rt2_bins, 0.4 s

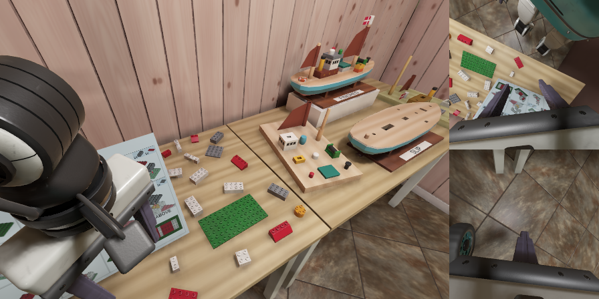R 73 -423 333, 19 -27 -95, -5 -96 26, 0. L 306 87 991, 8 3 -100, -76 65 -4, 80. Base. Head -13 41. Camera 154 -20 1320, 73 -18 -66, -23 -97 0

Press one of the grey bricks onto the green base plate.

0 128 128 128 128 128 128 255 128 128 128 128 129 128 95 155 128 128 128 128
